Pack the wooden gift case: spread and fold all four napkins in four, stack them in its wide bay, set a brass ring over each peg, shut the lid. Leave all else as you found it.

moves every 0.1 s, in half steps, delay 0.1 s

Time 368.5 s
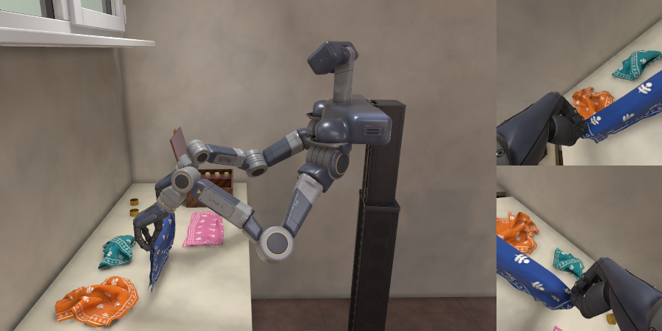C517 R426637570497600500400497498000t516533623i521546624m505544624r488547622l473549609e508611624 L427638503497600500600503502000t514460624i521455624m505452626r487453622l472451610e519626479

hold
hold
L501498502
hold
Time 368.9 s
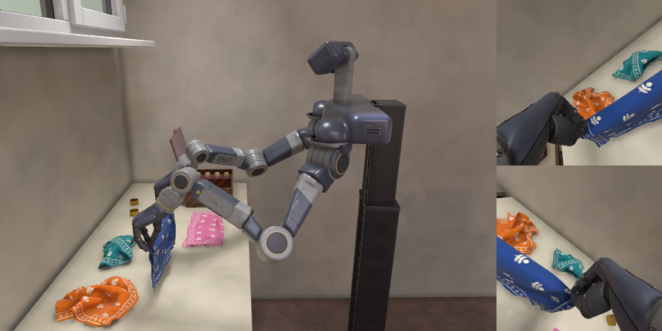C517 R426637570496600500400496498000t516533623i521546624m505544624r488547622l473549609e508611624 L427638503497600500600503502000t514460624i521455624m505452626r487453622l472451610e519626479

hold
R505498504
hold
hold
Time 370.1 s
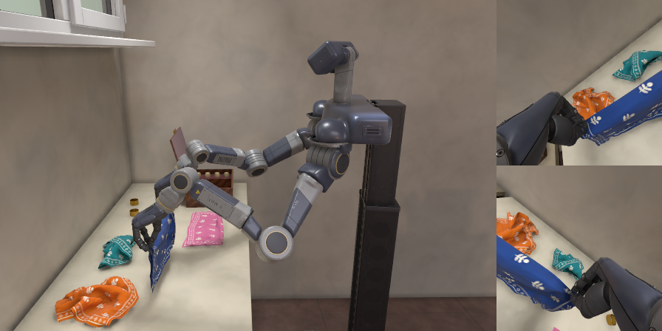C517 R426637570496600500400496498000t516533623i521546624m505544624r488547622l473549609e508612624 L427638503497600500600503502000t514460624i521455624m505452626r487453622l472451610e519626479

R504506503 L503504501
R504514503 L505514502499500503500
R508522502499500503500 L510522502500500504500
R517528502501500506500 L517528502500500504500
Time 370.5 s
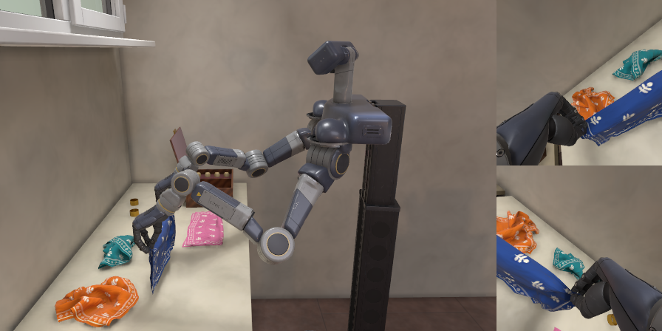C517 R426640570496600500400496498000t516533623i521546624m505544624r488547622l473549609e509614624 L427641503495600500600505502000t514460624i521455624m505452626r487453622l472451610e521628480

R530528502499500507500 L530526500499500507500
R542524502499500507500 L541524501499500507500
R549518503499500507500 L548518501499500507500
R551514502501500506500e525532521 L549514503498500505500e549530508
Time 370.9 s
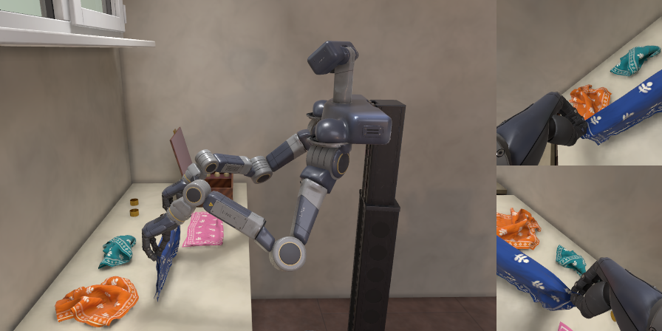C517 R435646570489599499401489498000t516534623i521546624m505544624r488547622l473549609e515622628 L436647503489599500599511502000t514460624i521455624m505452626r487453622l472451610e531636482

R549514503500500504500e522526520 L549512503500500504500
R549514503499500503500 L548512501500500504500
R549516503500500504500 L548516501500500504500
R547518502500500504500 L548518501500500504500
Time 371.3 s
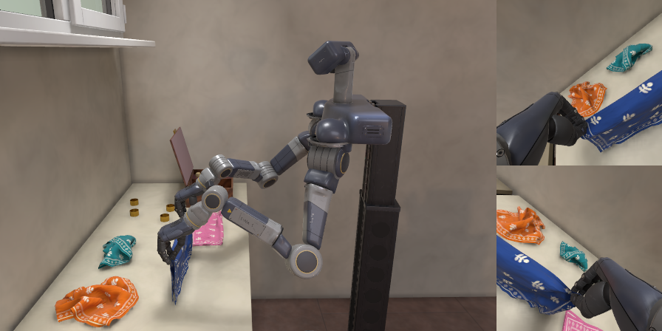C517 R444649570486599499401486498000t516534623i521546624m505544624r488547622l473549609e521629632 L445650503486599500599514502000t514460624i521455624m505452626r487453622l472451610e543643487

R545524503500500504500 L547522502500500504500
R542528502501500506500 L544526501498500505500
R539530502501500506500 L539530502498500505500
R538532503500500504500 L538532503500500504500
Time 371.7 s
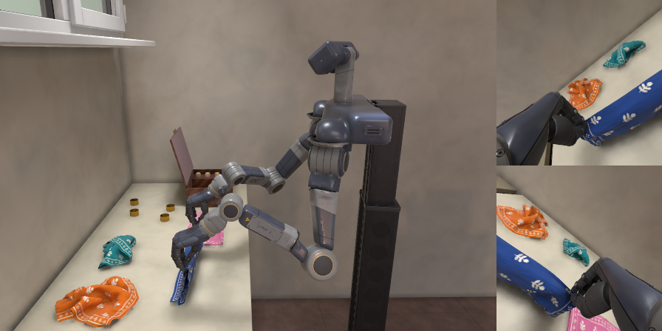C517 R453655571482598500402482498000t516534623i521546624m505544624r488547622l473549609e528636634 L454655503482598499598518502000t514460624i521455624m505452626r487453622l472451610e555650499

R536534503500500504500 L538534503500500504500
R536536503500500504500 L537534501498500505500
R535538502500500504500 L535536502498500505500
R535538502500500504500e540522508 L533536503500500504500
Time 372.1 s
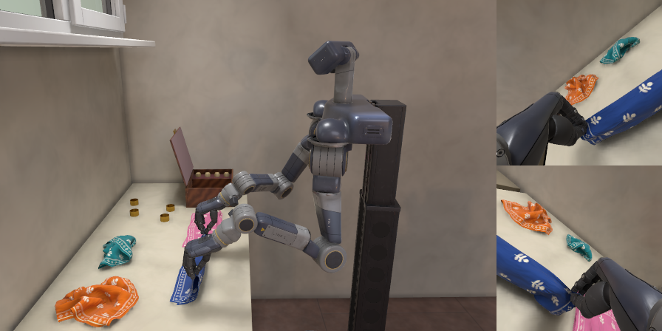C517 R460663571479598500402479498000t516534623i521546624m505544624r488547622l473549609e538642636 L461663504478598499598522502000t514460624i521455624m505452626r487453622l472451610e565653521

R532538501500500504500 L532538501499500503500
R530536502500500504500 L531538499499500503500e510482595
R530534500500500504500 L530534500499502503500
R527528499 L525528500499500503500
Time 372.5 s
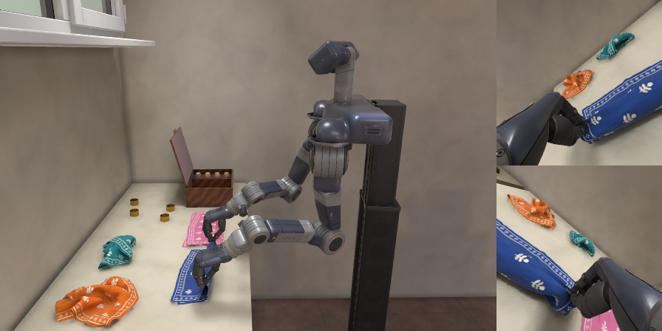C517 R467671571476597500403476498000t516534623i521546624m505544624r488547622l473549609e547646636 L468671504476597499597524502000t514460624i521455624m505452626r487453622l472451610e568649542

R521522500499500503500 L521522500499500503500
R513514500 L514516501
R507506501 L507508501
hold
